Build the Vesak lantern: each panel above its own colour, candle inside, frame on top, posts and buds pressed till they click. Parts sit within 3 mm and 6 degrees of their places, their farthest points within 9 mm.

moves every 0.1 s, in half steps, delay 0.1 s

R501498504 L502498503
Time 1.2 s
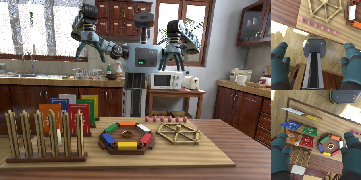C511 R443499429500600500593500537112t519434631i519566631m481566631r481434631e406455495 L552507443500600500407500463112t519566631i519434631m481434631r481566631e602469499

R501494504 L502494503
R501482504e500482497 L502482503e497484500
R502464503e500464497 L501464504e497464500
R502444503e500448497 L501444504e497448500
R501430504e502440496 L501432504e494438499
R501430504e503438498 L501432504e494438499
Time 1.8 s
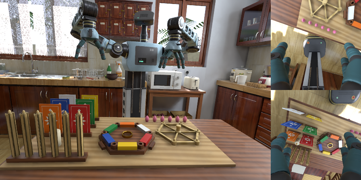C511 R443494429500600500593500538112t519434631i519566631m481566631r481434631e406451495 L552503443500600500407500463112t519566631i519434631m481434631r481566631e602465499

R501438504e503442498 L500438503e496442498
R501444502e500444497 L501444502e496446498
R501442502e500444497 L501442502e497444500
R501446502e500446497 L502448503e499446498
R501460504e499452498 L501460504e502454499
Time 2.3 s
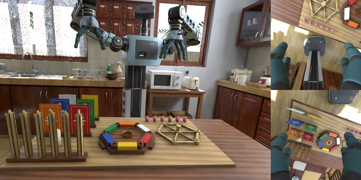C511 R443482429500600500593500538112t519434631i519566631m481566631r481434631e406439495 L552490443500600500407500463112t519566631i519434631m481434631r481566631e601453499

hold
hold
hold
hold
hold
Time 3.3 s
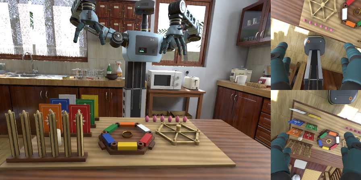C511 R442476429500600500593500537112t519434631i519566631m481566631r481434631e405433494 L551485442500600500407500464112t519566631i519434631m481434631r481566631e601447498

B539471468
B543467464
B541468465
B535473470
B525481478
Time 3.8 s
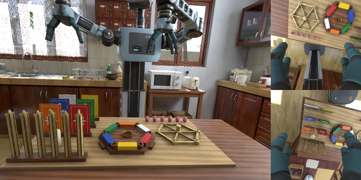C511 R418478410500600501597499525112t519434631i519566631m481566631r481434631e392433483 L528486410500600501403501475112t519566631i519434631m481434631r481566631e587447465

B512491489
hold
hold
hold
hold
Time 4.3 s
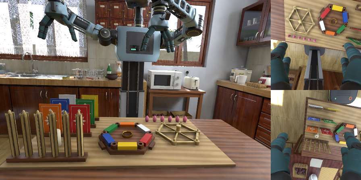C511 R414476411500600500597500522112t519434631i519566631m481566631r481434631e387433481 L524484408500600500402500478112t519566631i519434631m481434631r481566631e582447454

hold
hold
hold
hold
hold
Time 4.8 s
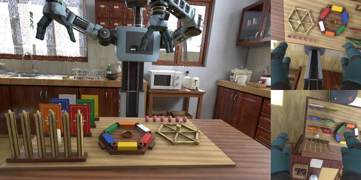C511 R413477409500600501597500522112t519434631i519566631m481566631r481434631e387433481 L523485406500600500402500478112t519566631i519434631m481434631r481566631e581447454

hold
hold
hold
R500500500
R501504494496504501500
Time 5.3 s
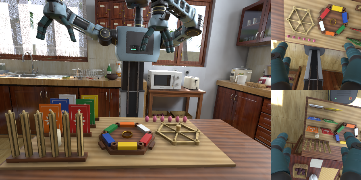C511 R413477409500600501597500522112t519434631i519566631m481566631r481434631e387433481 L523485406500600500402500478112t519566631i519434631m481434631r481566631e581447454

R496514481490508503500
R490528463482512506500e493522488
R485540442473518507500e491532481
R482552424466522508500e489542478
R480558408457526509500e488552477
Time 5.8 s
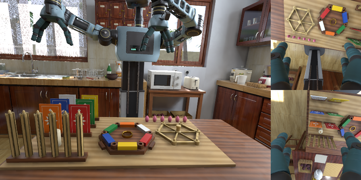C511 R411482402497600491599504515112t519434631i519566631m481566631r481434631e386436479 L523485406500600500402500478112t519566631i519434631m481434631r481566631e581447454

R484562393448526506500e488560474
R490564384439526505500e488572474
R500564374431524501500
R515562371424520494500
R535554371419512487500
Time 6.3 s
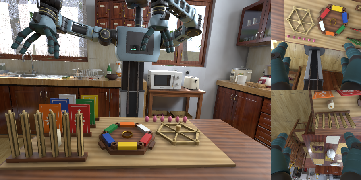C511 R409495379490589456599508494112t519434631i519566631m481566631r481434631e384448474 L523485406500600500402500478112t519566631i519434631m481434631r481566631e581447454

R559546380415504478500
R588536396413494472500
R610526417415482468500e515608489
R630512440420472464500e519600491
R645500464426462467500e523588488
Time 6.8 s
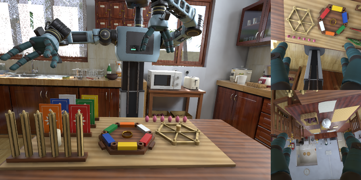C511 R422503355502553415599488495112t519434631i519566631m481566631r481434631e385468470 L523485406500600500402500478112t519566631i519434631m481434631r481566631e581447454

R663492483434448471500e527576483
R687482495439428485500e535566467
R709468501440406506500e546556447
R720466510441392531500e556542427
R715478524443384554500e564524411
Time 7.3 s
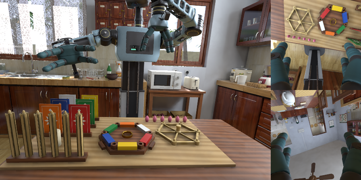C511 R453499351540514409591480537112t519434631i519566631m481566631r481434631e390483465 L523485406500600500402500478112t519566631i519434631m481434631r481566631e581447454

R700504540449384572500e570504402
R671536551458388588500e573484400
R629560552466396599500
R577576545474406610500
R524576530480420619500
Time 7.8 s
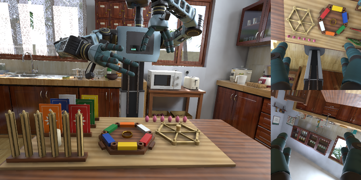C511 R492501358588521457535533588112t519434631i519566631m481566631r481434631e404485447 L523485406500600500402500478112t519566631i519434631m481434631r481566631e581447454

R473568510486434624500
R429552495492450625500
R398532485496466627500
R383510482498480623500
R380488481499494614500
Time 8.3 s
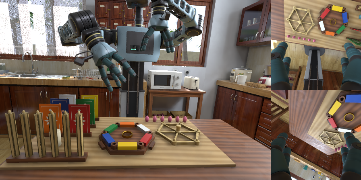C511 R485517361549587489455535582112t519434631i519566631m481566631r481434631e417471433 L523485406500600500402500478112t519566631i519434631m481434631r481566631e581447454

R388470482499502600500
R405460485495508585500
R425456488495510568500e543472484
R445460493494510549500e530478490
R466472498496508532500e524492492
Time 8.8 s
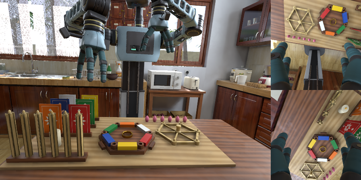C511 R465513357493599487443506582112t519434631i519566631m481566631r481434631e426460428 L523485406500600500402500478112t519566631i519434631m481434631r481566631e581447454

R483484500e516494495
hold
R500498503500500503500
hold
R504498505
hold
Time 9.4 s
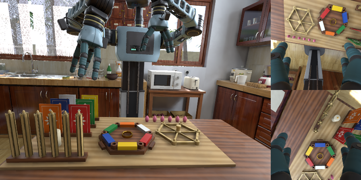C511 R459509356478597486446500584112t519434631i519566631m481566631r481434631e428458427 L523485406500600500402500478112t519566631i519434631m481434631r481566631e581447454

R504500505t500512500i500488500m500488500r500512500 L513502508t500488500i500512500m500512500r500488500
R502504503 L531508512
R502510503t500511500i500489500m500489500r500511500 L560516521t500489500i500511500m500511500r500489500
R504516505t500510499i500490499m500490499r500510499 L593524529t500489499i500510499m500510499r500490499
R504522505t500511500i500489500m500489500r500511500 L616530537t500489500i500511500m500511500r500489500
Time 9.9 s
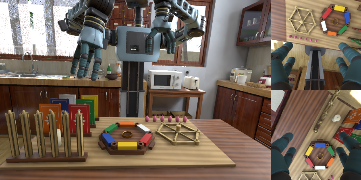C511 R459510356478597486446500584093t519446631i519555632m481555632r481445632e428459427 L527486407500600500402500478094t519554631i519445631m481445631r481555631e585448455

R504528505t500511500i500489500m500489500r500511500 L628534540t500489500i500511500m500511500r500489500
R502534506t500512500i500489500m500488500r500511500 L632534542t500488500i500512500m500512500r500488500
R501540504t500512500i500489500m500489500r500511500 L635536543t500488500i500511500m500511500r500489500
R499544506t500512500i500489500m500489500r500511500 L635536543t500488500i500511500m500511500r500489500
R501544504t500512500i500489500m500489500r500511500 L635538543t500488500i500512500m500512500r500488500
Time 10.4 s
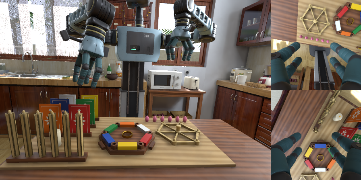C511 R460517356478597486446500584058t519464631i519539631m481538631r481461631e428461427 L554493415500600500402500478058t519535631i519462631m481462631r481539631e607453466

R501544504t500505500i500488500m500488500r500512500 L635536543t500495500i500512500m500512500r500488500
R501544504t500505500i500493500m500495500r500507500 L635536543t500495500i500506500m500506500r500494500
R501544504t500504500i500494500m500494500r500506500 L635536543t500496500i500506500m500506500r500494500
R501544504t500505499i500494499m500494499r500506499 L635538543t500495499i500506499m500506499r500494499
R501542504t500513496i500480494m500480494r500520494 L632536542t500487496i500520494m500520494r500480494
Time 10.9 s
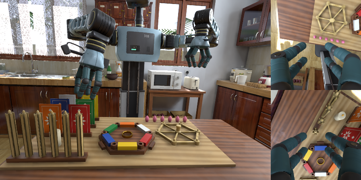C511 R460526357478597486446500584036t519475631i519527632m481527632r481473632e428465427 L581501424499600500402499478036t519525631i519473631m481473631r481527631e623458484

R500542503t500501500i500498500m500498500r500502500 L632536542t500499500i500501500m500501500r500498500
R498542504t500497501 L632536542t500503501i500497501m500497501
R498540501t500494502i500508502r500492502 L629536542r500508502
R498540504 L616530537
R500540503m500502500 L591524530
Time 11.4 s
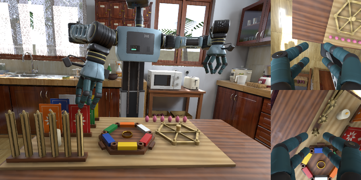C511 R460535357478597486446500584030t519476631i519523631m481523631r481477631e430469427 L608509432499600500402499478031t519524631i519477631m481477631r481523631e631461503

R497538502 L563516521
R497534502
R498528501
R498524501 L502500503
R498522504
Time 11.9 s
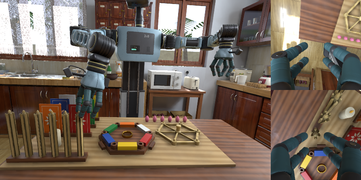C511 R460542357478597486446500584031t519476631i519524631m481524631r481476631e431472428 L618512435500600500402500478032t519524631i519476631m481476631r481524631e632462510

R498518504
R498516504
R498514501
R498510501
hold
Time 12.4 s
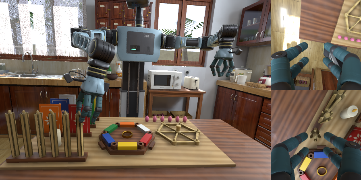C511 R460546357478597486446500584031t519476631i519524631m481524631r481476631e432474428 L618512435500600500402500478032t519524631i519476631m481476631r481524631e632462511

hold
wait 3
L497498502
R498498504 L495496504
R496498505
hold
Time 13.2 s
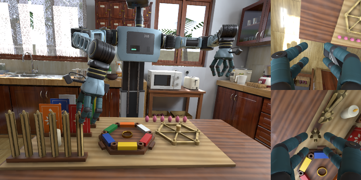C511 R460546357478597486446500584031t519476631i519524631m481524631r481476631e432474428 L618512435500600500402500478032t519524631i519476631m481476631r481524631e632462510

R498498504
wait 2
R498500501t500512500i500488500m500488500r500512500
R497500500498498501500
R497500500t500506500i500494500m500494500r500506500
Rt500504498i500493498m500494498r500506498
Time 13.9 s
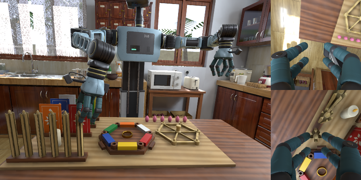C511 R460546357478597486446500584018t519484632i519518631m481517631r481483631e432474428 L618511435500600500402500478032t519524631i519476631m481476631r481524631e632462511

Rt500508496i500485494m500489495r500511495
Rt500513494i500480491m500483492r500517492
Rt500512495m500487493r500513493
Rt500513495i500479491m500490496r500510496
Rm500491496r500509496
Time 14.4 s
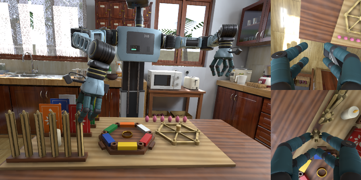C511 R460547357478596485445500583015t519485631i519517631m481506627r481494627e432474428 L618511435500600500402500478032t519524631i519476631m481476631r481524631e632462511

R500496503
R498482501t500509497i500485494m500496499r500503499
R498464501t500506499i500490497m500501501r500499501
R498438501
R501416504
R513398508
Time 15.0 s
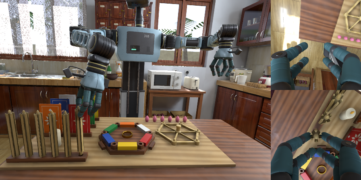C511 R460540356478596485445500584016t519484631i519517631m481507629r481493628e431472428 L618511435500600500402500478032t519524631i519476631m481476631r481524631e632462511

R534394512t500507497i500488496m500499499r500501499
R569418519t500508497i500486495m500497498r500503498
R602448525t500510496i500484493m500495497r500505497
R623476529t500511496i500482493m500493497r500507497
R634490531501502502500
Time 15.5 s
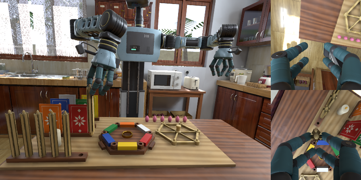C511 R472524359478596485445500583016t519485631i519517631m481507628r481494628e433465426 L618511435500600500402500478032t519524631i519476631m481476631r481524631e632462511

R636496534
R636498534t500508497i500485495m500497499r500503499
R635500536t500506498i500489496m500501500r500499500
R629506535500500500500
R606530530
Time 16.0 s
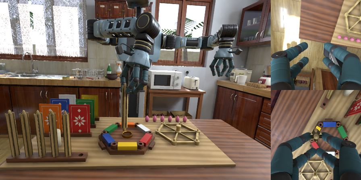C511 R499524366477596486446499584016t519485631i519517631m481507628r481493628e452465424 L618511435500600500402500478032t519524631i519476631m481476631r481524631e632462511

R575552522
R542564514
R518562507t500507497i500487495m500497499r500502499
R502542503t500509497i500485494m500496498r500504498
Rt500510496i500483493m500494497r500506497 L497498502
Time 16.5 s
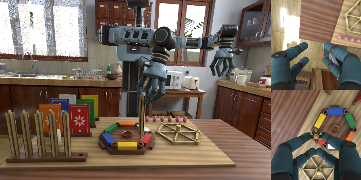C511 R512534369476596486446499584016t519484631i519517631m481507628r481493628e468470427 L618511435500600500402500478032t519524631i519476631m481476631r481524631e632462511

Rr500506498
Rm500495498
Rt500508498i500486495m500498500r500502500
Rt500506498i500489496m500501500r500499500
hold
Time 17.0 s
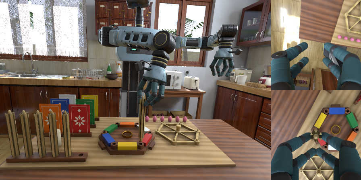C511 R512536369477596486446499584016t519484631i519517631m481507628r481494628e468471428 L618511435500600500402500478032t519524631i519476631m481476631r481524631e632462511

hold
Rm500499500
R495498504
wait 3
R497504502500502500500
R500508503498504501500
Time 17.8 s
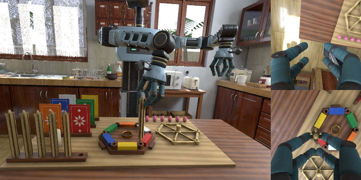C511 R512536369477596486446499584016t519484631i519517631m481507628r481492628e468471428 L618511435500600500402500478032t519524631i519476631m481476631r481524631e632462511

R500512503
R500514503
R497518502
R497520502
R497522502
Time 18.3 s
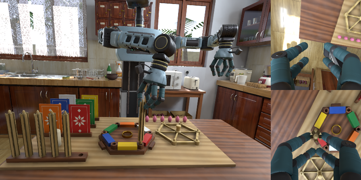C511 R512538369476596486447499585016t519484631i519517631m481507628r481492628e470472429 L618511435500600500402500478032t519524631i519476631m481476631r481524631e632462511

R497522502
hold
R496508505
hold
R495500504
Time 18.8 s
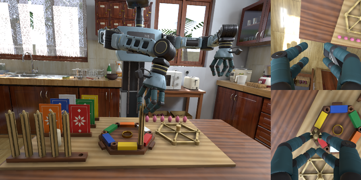C511 R512542369476596486447499585016t519484631i519517631m481507628r481492628e472474429 L618511435500600500402500478032t519524631i519476631m481476631r481524631e632462511

hold
hold
R497508502t500510496i500483493m500494497r500506497
R497516502t500516494i500475488m500486493r500514493
R497524502t500522490i500467481m500478487r500522487
R495528504t500524488i500463477m500476484r500525484
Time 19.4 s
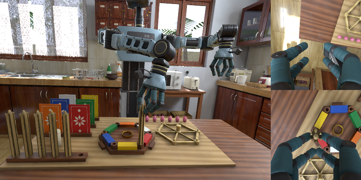C511 R512543369476596486447499585015t519485631i519516631m481506627r481494627e472474430 L618511435500600500402500478032t519524631i519476631m481476631r481524631e632462511

R495526504t500527485i500460473m500473480r500528480
Rt500530483i500458470m500470476r500531476
Rt500530482i500456468m500468474r500532475
Ri500456467
hold
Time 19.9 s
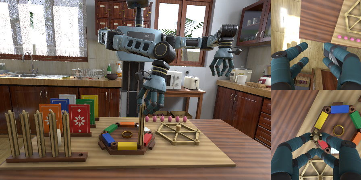C511 R512544369475596485447500585013t519486629i519515630m481505627r481496627e474475430 L618511436500600500402500478032t519524631i519476631m481476631r481524631e632462510

hold
R495512504503502498500t500516493i500475487m500482489r500518489
R495506504t500500501i500500501m500499500r500500499
R497498502t500498500i500502500m500502500r500498500
R495490504t500496500i500504500m500504500r500496500
R496472505
R496454505
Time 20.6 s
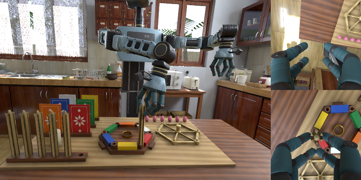C511 R512544368475596486447499585021t519483630i519520631m481508628r481492627e473475430 L618512435500600500402500478032t519524631i519476631m481476631r481524631e632462510

R496424505t500501500m500503500r500497500
R490404503t500499501m500508502r500492502
R455408496t500498501m500509503r500491503
R415430488502500499500i500501500m500508503r500491503
R377460481502498499500m500506502
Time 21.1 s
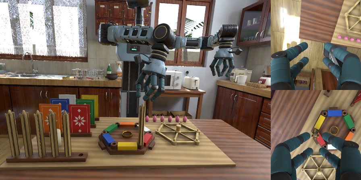C511 R511530368476596486447499585023t519481630i519520631m481515629r481486629e467468427 L618511435500600500402500478032t519524631i519476631m481476631r481524631e632462511

R356480476r500496501
R351492475
R349496476502500499500t499499500
R349498476m500501500
R348500475502498499500
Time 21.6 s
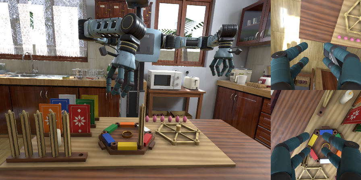C511 R484525363477596486447499585025t519480631i519521631m481520631r481480631e442465425 L618511435500600500402500478032t519524631i519476631m481476631r481524631e632462511

R350502473
R354508476
R380534481
R412566488500500500500
R448592493
